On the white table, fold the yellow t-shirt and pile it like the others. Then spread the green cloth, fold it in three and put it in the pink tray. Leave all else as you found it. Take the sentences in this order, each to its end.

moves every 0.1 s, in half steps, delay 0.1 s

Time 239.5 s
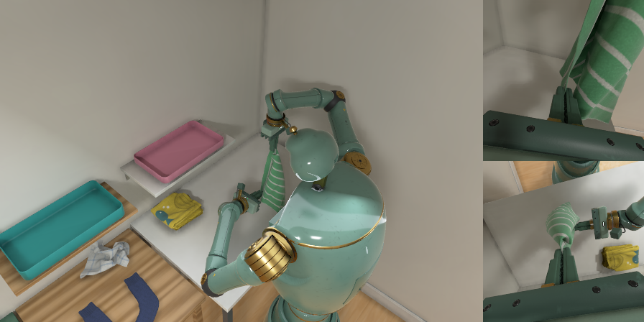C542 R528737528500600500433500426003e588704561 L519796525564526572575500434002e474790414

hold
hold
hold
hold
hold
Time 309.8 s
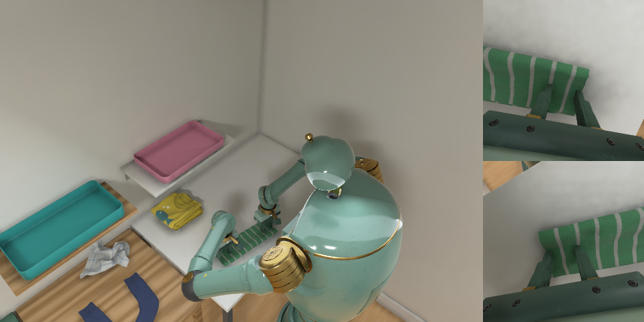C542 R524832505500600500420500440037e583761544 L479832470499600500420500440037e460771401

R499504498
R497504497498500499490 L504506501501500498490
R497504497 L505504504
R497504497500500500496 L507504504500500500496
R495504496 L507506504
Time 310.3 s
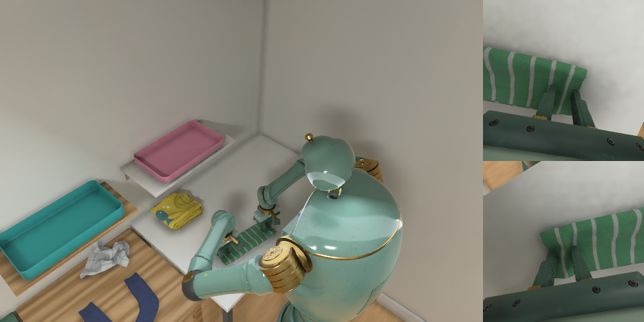C542 R524832505501600500420500440027e582761544 L479832470500600500420500440026e460771401

R495504496500500500494 L508504502501500498494
R495504494 L508504502
R495504494499500502494 L505506504500500500495
R495506496 L505506504
R497504497498502499494 L506504502500500500494
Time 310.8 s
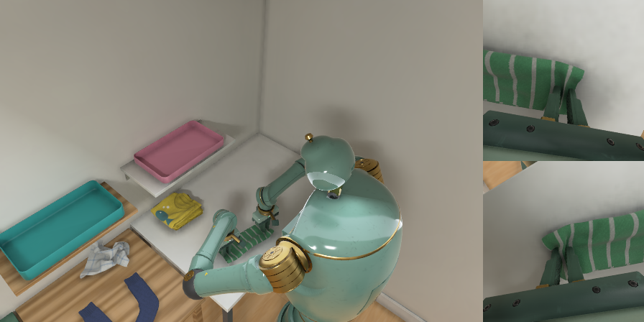C542 R522832504501600501420501440012e580761543 L481832471500600500420500440012e461771403

R495504496498502499494 L508504502501500498494
R495504496500500500495 L507506504501500498495
R499504498500500500495
hold
hold
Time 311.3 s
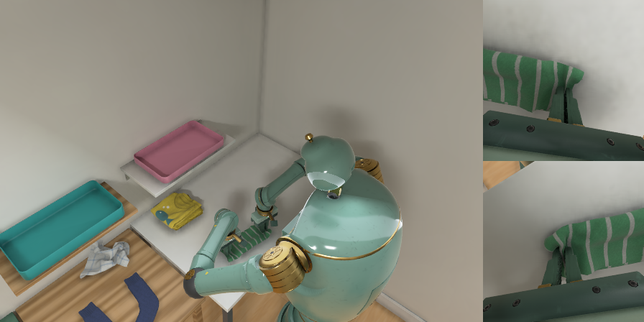C542 R521832503500600500419500441008e579761542 L482832472500600500420500440002e461771404

hold
hold
L502504499500500500514
L502504499500500500506
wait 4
L499504498498500499506
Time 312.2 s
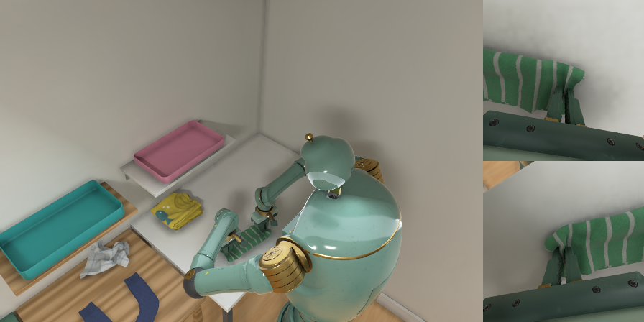C542 R521832503500600500419500441008e579761543 L482832472500600500420500440007e461771404

L497504497
L495504494500500500511
L493504494
L493504494501500498507
L493504494
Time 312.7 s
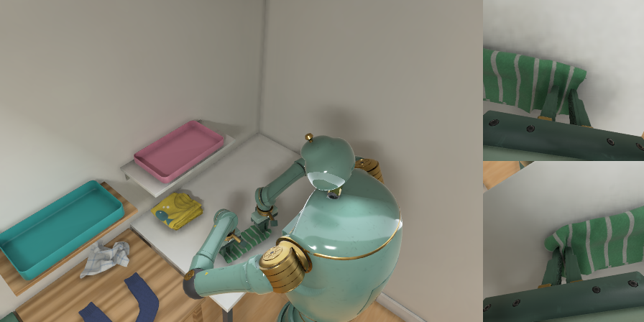C542 R521832503500600500419500441008e579761543 L481832472500600500420500440025e461771403

L493504494500500500506
L493504494
L493504494500500500505
L493504494
L495504494498500499505
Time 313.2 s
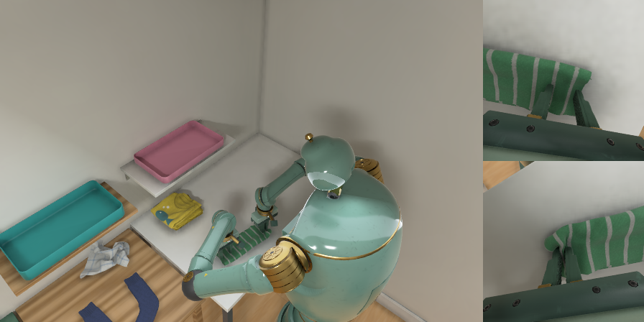C542 R521832503500600500419500441008e579761543 L480832471500600500420500440035e460771401

L495504494
L497504497500500500500
hold
hold
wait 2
L499506498499500502500
